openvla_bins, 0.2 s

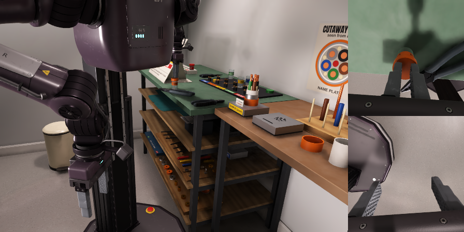R -189 201 581, -2 94 35, -18 34 -92, 75. L 9 -228 1337, -2 94 35, 33 34 -88, 12. Base. Camera 1187, 2 -94 -35

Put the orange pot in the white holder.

128 128 128 128 128 128 175 128 128 128 128 128 128 121 128 128 128
